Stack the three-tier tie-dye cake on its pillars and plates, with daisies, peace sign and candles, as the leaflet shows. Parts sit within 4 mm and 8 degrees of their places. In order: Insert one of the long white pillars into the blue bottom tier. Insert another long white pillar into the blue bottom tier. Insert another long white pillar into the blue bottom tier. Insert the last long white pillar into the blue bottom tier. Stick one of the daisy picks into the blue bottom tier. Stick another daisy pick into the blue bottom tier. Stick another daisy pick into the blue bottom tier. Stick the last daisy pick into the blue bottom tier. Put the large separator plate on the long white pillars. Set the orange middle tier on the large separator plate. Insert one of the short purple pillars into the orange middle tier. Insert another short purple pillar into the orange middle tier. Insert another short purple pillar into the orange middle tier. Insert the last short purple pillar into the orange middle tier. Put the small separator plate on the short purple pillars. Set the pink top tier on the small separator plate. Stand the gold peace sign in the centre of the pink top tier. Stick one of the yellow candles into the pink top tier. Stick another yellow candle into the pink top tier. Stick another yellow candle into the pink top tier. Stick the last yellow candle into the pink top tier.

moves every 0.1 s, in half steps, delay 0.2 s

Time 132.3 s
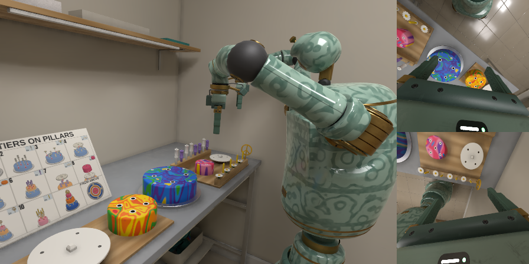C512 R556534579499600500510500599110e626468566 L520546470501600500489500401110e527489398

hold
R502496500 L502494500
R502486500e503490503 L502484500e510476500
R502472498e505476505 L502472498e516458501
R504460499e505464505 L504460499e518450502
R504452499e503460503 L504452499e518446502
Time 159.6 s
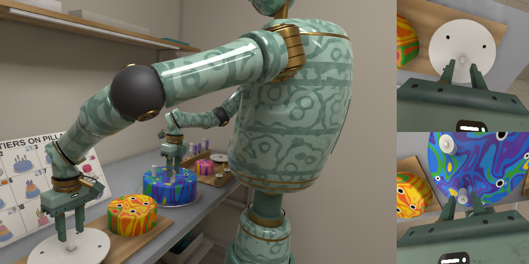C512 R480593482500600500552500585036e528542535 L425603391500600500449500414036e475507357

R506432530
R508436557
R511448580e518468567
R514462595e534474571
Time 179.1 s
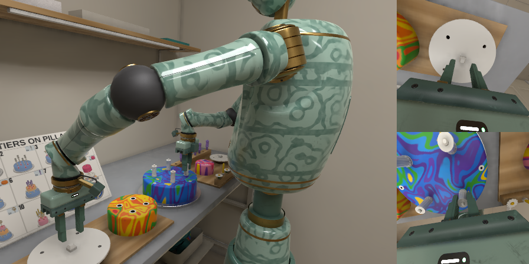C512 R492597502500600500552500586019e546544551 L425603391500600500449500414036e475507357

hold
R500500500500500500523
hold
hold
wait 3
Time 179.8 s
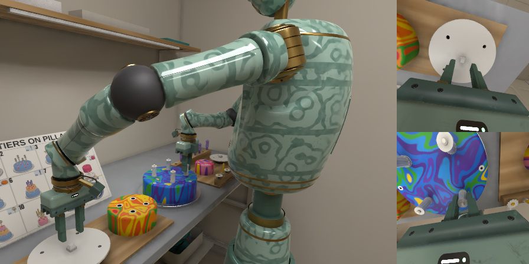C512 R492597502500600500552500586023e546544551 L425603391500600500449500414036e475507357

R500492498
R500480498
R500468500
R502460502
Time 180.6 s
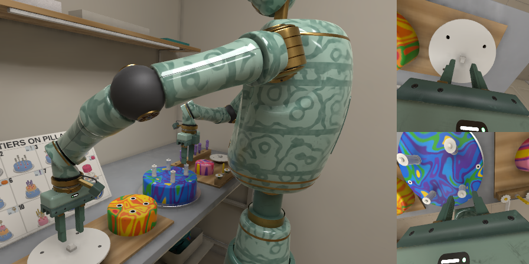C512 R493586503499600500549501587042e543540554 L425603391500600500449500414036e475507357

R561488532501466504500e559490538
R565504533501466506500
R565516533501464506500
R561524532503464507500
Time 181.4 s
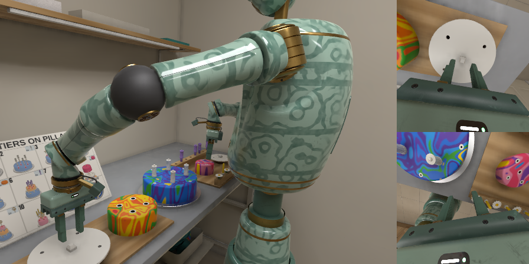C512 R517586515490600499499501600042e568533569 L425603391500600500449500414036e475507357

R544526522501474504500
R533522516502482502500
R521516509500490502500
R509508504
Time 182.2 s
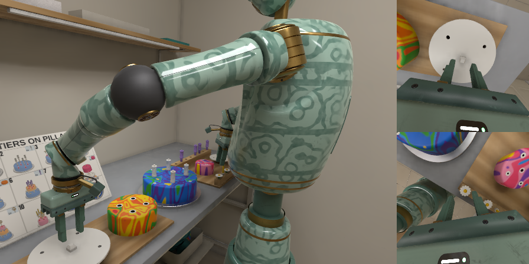C512 R530594521487599496475500597042e583522576 L425603391500600500449500414036e475507357

R503534505
R501542504
R502546502
R502546502
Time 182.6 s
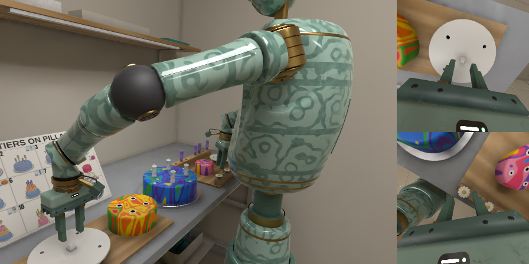C512 R530600522487599496475500597042e584523575 L425603391500600500449500414036e475507357

R502538500
R502528500
R500514498
hold
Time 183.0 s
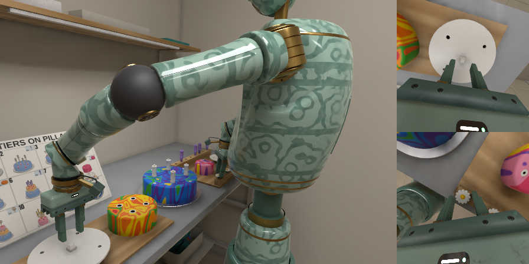C512 R530609523487599496475500597042e584527572 L425603391500600500449500414036e475507357

hold
hold
R500498502500500500485
hold
hold
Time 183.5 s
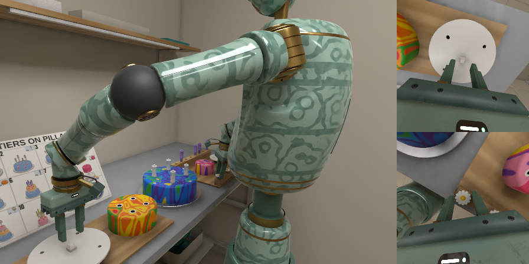C512 R530611523487599496475500597042e584528572 L425603391500600500449500414036e475507357

hold
R500490500502500500493
R500470500502500500504
R500450502500500500500
R500438500
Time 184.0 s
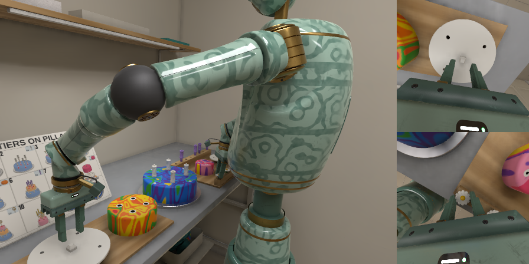C512 R530610523487599497475500597032e584528572 L425603391500600500449500414036e475507357

R484434499
R456438496
R430448493
R412458489
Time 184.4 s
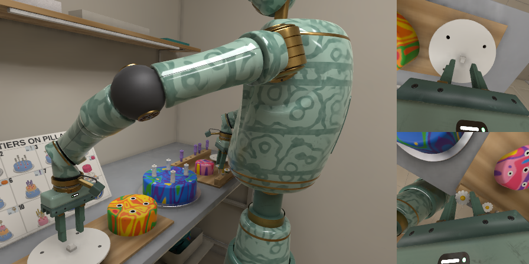C512 R529597523486599497475500597032e583522575 L425603391500600500449500414036e475507357

R405462483
R407462477
R411460466
R418458455
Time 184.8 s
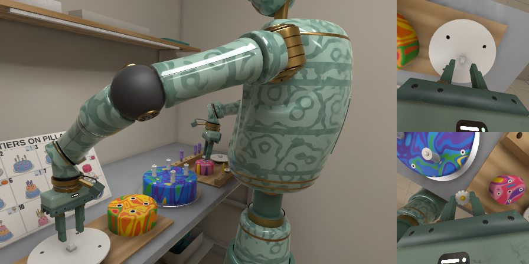C512 R511587520487599496475500597032e570528572 L425603391500600500449500414036e475507357

R427462443
R433474430
R437488423
R438504421
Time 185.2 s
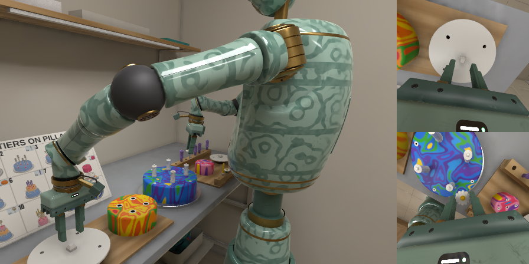C512 R493579511487599496475500597032e550533564 L425603391500600500449500414036e475507357

R437518423e438524421
R436530427
R435538432
R439542444
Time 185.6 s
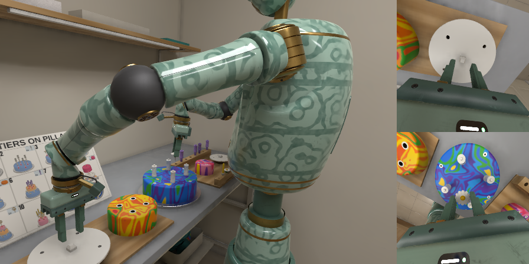C512 R478579494488599496475500597032e533537549 L425603391500600500449500414036e475507357

R450540456501500504500
R465532472
R481520486
R495510497
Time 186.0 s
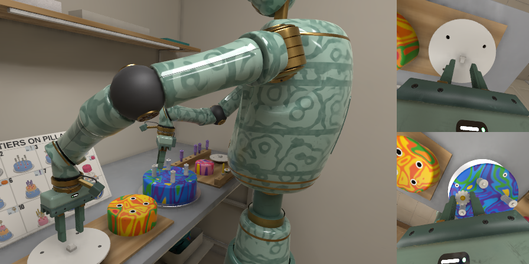C512 R465588481487599497475500597032e524540533 L425603391500600500449500414036e475507357

hold
hold
R500500500
hold
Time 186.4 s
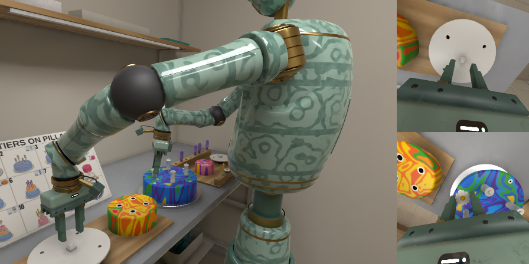C512 R463591479486599497475499597032e523540530 L425603391500600500449500414036e475507357

R500500498
R503504497500500502500
R503508495499500504500
R504508493499500504500
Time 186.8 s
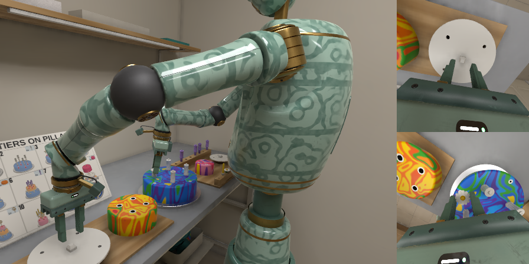C512 R462591479486599497475500597032e523540530 L425603391500600500449500414036e475507357

R504506493499500504500
R504506493499500504500
R501508494499500504500
R500506498
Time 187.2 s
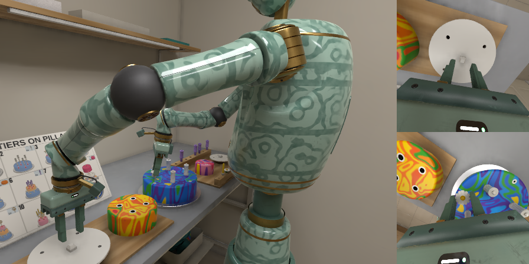C512 R463592478483599496475500597032e524542529 L425603391500600500449500414036e475507357

R498506500
R498506500
R500506498
R502506500
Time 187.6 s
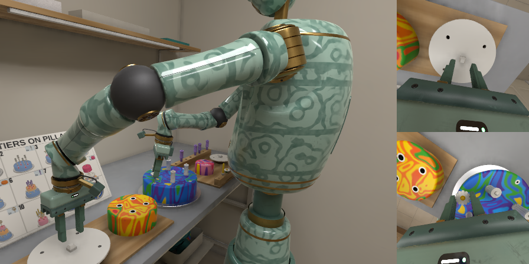C512 R463594477482598496475499597032e525542529 L425603391500600500449500414036e475507357

R502510500
R500510500
R500510500
R500510500
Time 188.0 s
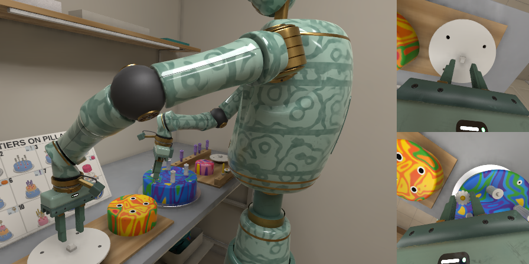C512 R463596477482598496475499597032e525543529 L425603391500600500449500414036e475507357

R500510500
R500510500
R500510500
R500508500
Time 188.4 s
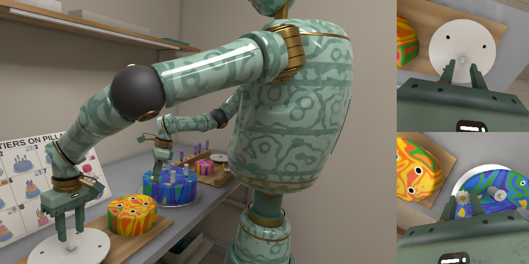C512 R463598477482598496475500597032e526543528 L425603391500600500449500414036e475507357

R502504500
hold
R500500500
hold
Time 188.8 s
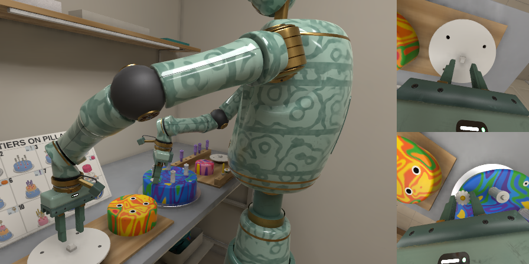C512 R463600477482598496475499597032e526544528 L425603391500600500449500414036e475507357

R500500500500500500510
hold
hold
hold
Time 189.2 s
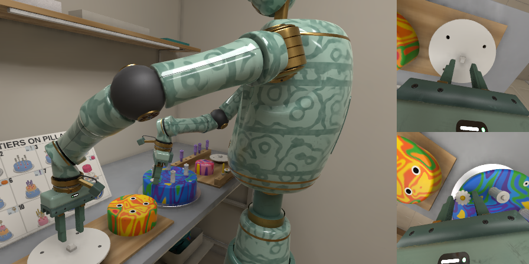C512 R463600477482598496475499597042e526544528 L425603391500600500449500414036e475507357

R502496500
R502486500
R503472503
R512448509
R524432522
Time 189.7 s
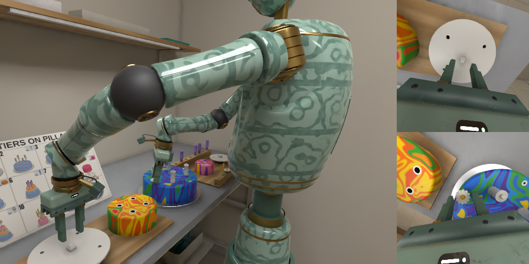C512 R463598477482598496475499597042e526543528 L425603391500600500449500414036e475507357

R540432544
R549444564500500498500
R550460581501500496500
R547472592
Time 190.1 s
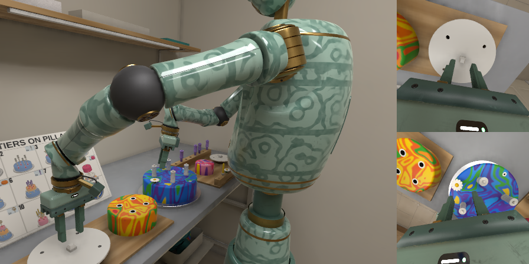C512 R469585484481598496475499597042e528542536 L425603391500600500449500414036e475507357

R546484596501500496500
R548496597
R558506591
R565510586500500498500e587478562
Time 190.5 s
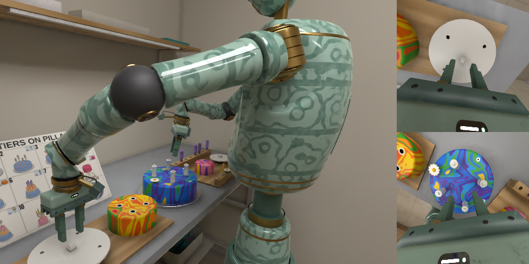C512 R479579503482598496475499597042e538537553 L425603391500600500449500414036e475507357

R573514576501500496500e588476554
R580518567
R585522560
R591522553500500498500
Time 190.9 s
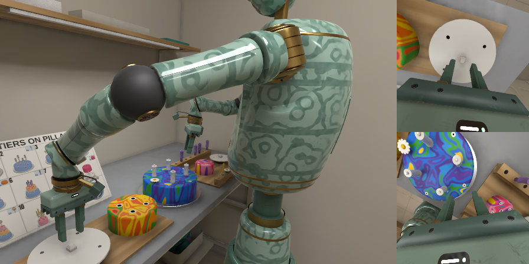C512 R494582521484599496475500597042e556532568 L425603391500600500449500414036e475507357

R592522547
R593524543500500498500
R596526539
R597528536498500498500
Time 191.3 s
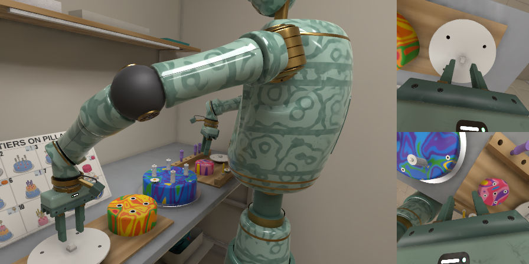C512 R514587532485599497475500597042e576521577 L425603391500600500449500414036e475507357

R592526530
R585524525500500498500
R564520516500500498500
R541516511
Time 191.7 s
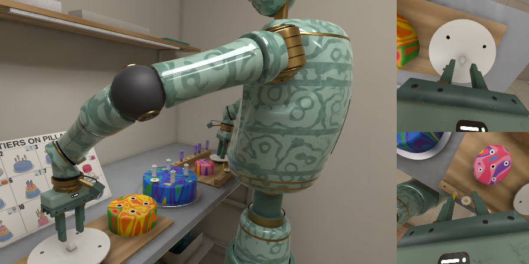C512 R534592540486599497475500597042e588503582 L425603391500600500449500414036e475507357

R519510506
hold
hold
R500502500
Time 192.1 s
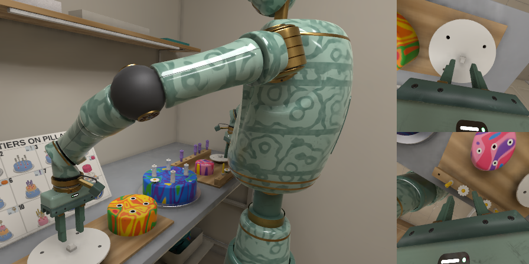C512 R542596542486599497475500597042e590497583 L425603391500600500449500414036e475507357

R500516498
R498532498
R498548500
R498554500
R500548498
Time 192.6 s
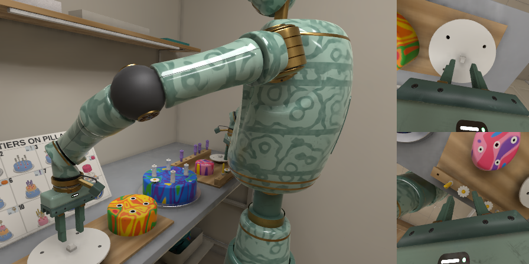C512 R541599542486599497475500597042e590501583 L425603391500600500449500414036e475507357

R500538498
R500520500
hold
hold
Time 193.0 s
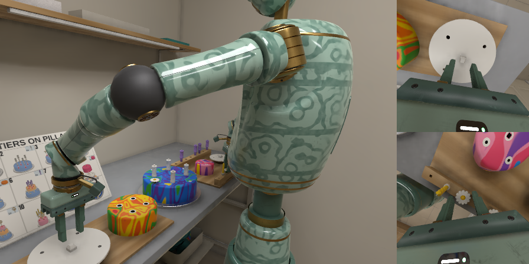C512 R541610542486599497475500597042e591510580 L425603391500600500449500414036e475507357

hold
R502500498500500500485
hold
hold
hold
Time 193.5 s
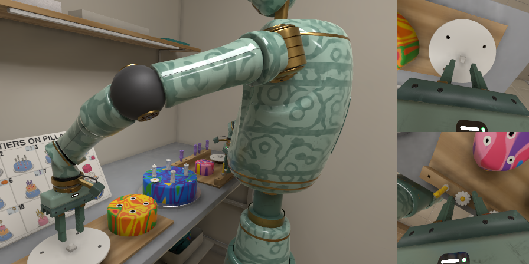C512 R541611542486599497475500597032e591510580 L425603391500600500449500414036e475507357

R500488500500500500493
R500470500500500500504
R500452500
R500436500
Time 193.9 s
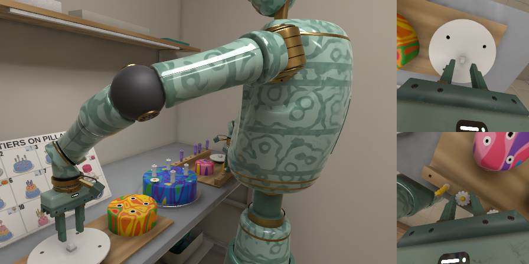C512 R541609542487599497475500597032e591510580 L425603391500600500449500414036e475507357

R486432507
R463438519
R439448526
R419458525
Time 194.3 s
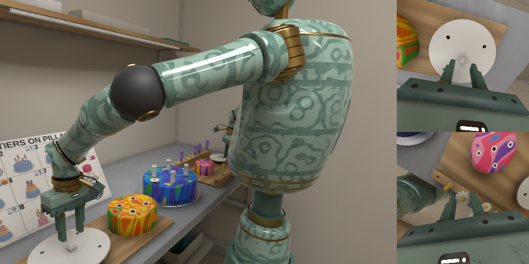C512 R539595543486599497475500597032e590499583 L425603391500600500449500414036e475507357

R410464519
R406466508
R407466494502500500500
R407464484
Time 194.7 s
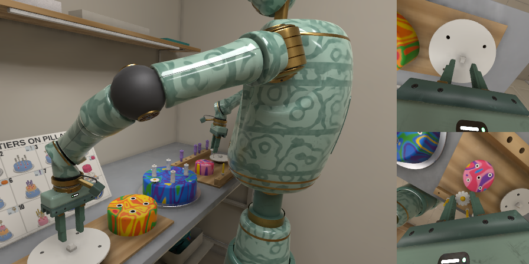C512 R521586547487599496475501597032e586501583 L425603391500600500449500414036e475507357

R409466474
R412468464
R413472456
R417476449
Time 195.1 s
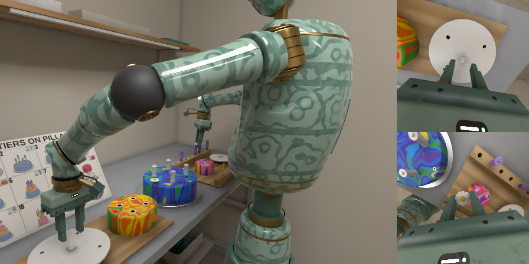C512 R501579543487599496475501597032e574516580 L425603391500600500449500414036e475507357

R421480442
R424488438
R424498436
R426506435
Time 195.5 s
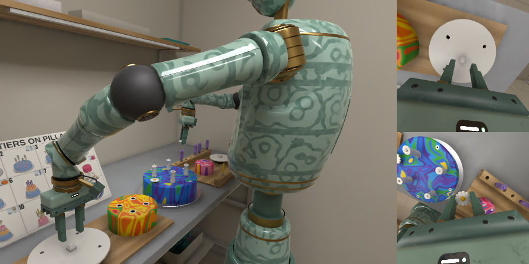C512 R483574531487599496475500597032e554526572 L425603391500600500449500414036e475507357

R430520436
R432534438
R438546447500502502500
R446554457
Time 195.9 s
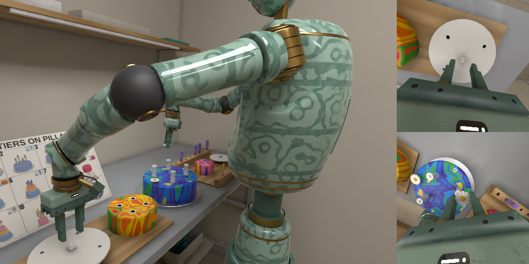C512 R467577517488599496475500597032e536530559 L425603391500600500449500414036e475507357

R459552471
R475544484
R489528495
R498512502
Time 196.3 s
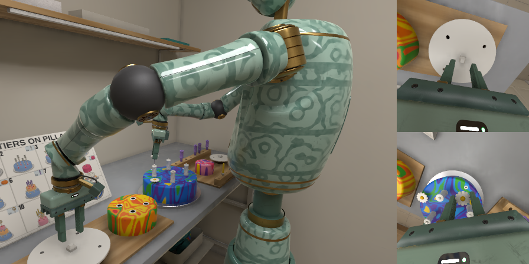C512 R456588509488599496476501597032e527535546 L425603391500600500449500414036e475507357

hold
hold
hold
hold
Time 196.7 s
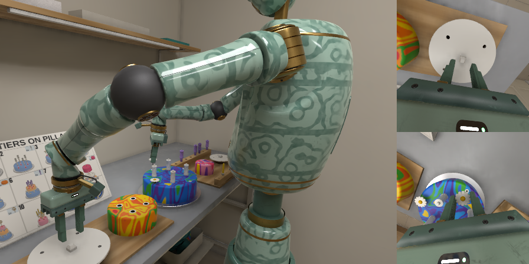C512 R455590509487599496476500597032e526536544 L425603391500600500449500414036e475507357

hold
R502500500
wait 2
R502500500
R502502502500500502500
R501506506499500504500
R500506508497500503500
R502506509495500503500
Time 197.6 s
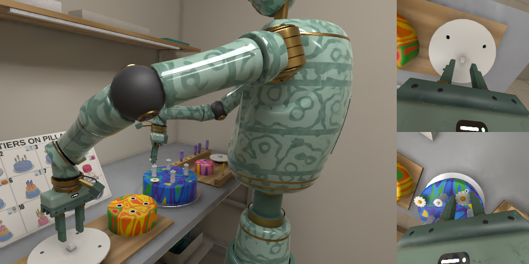C512 R455591509486599496476500597032e527536544 L425603391500600500449500414036e475507357

R500506508
R501506506497500503500
R500506502
R498506500
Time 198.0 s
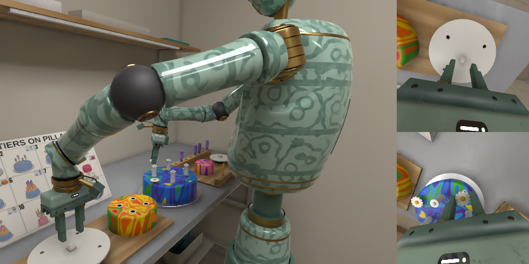C512 R455592511484599494476502597032e529537546 L425603391500600500449500414036e475507357

R498506500
R500504500
R502506500
R502508500
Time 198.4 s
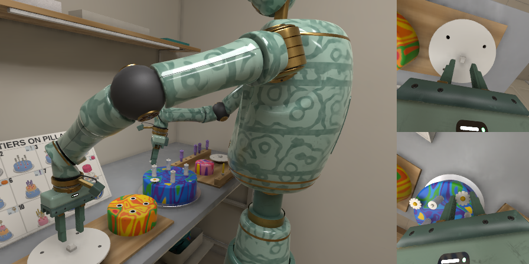C512 R455594511483598493476503597032e529537545 L425603391500600500449500414036e475507357

R502510500
R502512500
R502512500
R502510500
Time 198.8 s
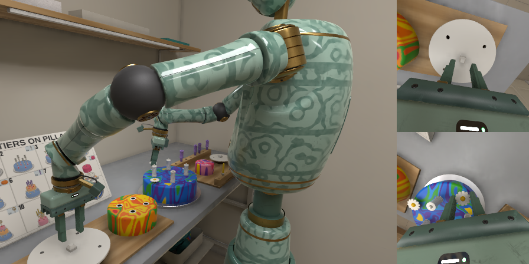C512 R455596511483598493476503597032e530538545 L425603391500600500449500414036e475507357

R502510500
R502510500
R502510500
hold
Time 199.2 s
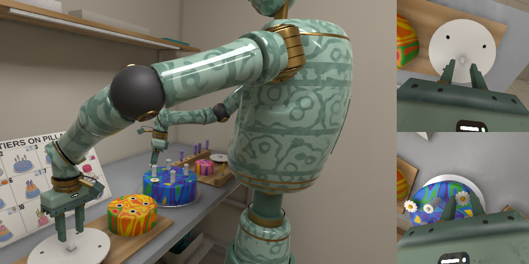C512 R455598511483598493476503597032e530539544 L425603391500600500449500414036e475507357

hold
R502502500500500498510
hold
hold
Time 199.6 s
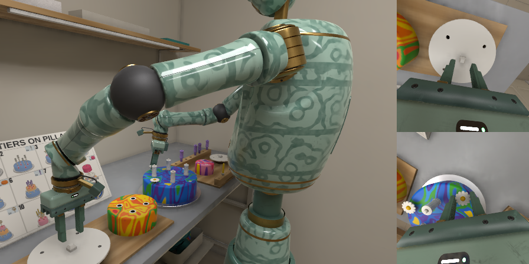C512 R455599511483598493476503597032e530539544 L425603391500600500449500414036e475507357

hold
hold
R500490500
R502480500
R507458504
